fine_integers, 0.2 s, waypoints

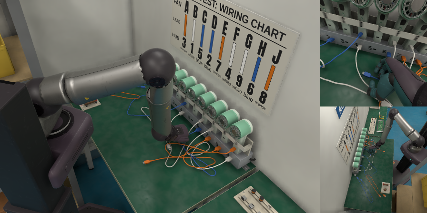R 370 -344 -3, 33 27 -91, 63 -77 0, 14, tips 17 27 107, 17 67 107, 6 43 74, -10 40 66, -21 39 59. Base. Camera -459 -472 901, 73 17 -66, 24 -97 1
36984,-34443,-276,-27610,-9829,-6142,1357,1744,2665,10664,1725,6713,10742,640,4331,7429,-981,3993,6603,-2077,3906,5926,0,0,0

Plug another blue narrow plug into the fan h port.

38214,-33376,-348,-27611,-9828,-6137,1331,1754,2647,10675,1692,6718,10742,639,4330,7436,-987,3995,6610,-2049,3906,5906,17,-12,6
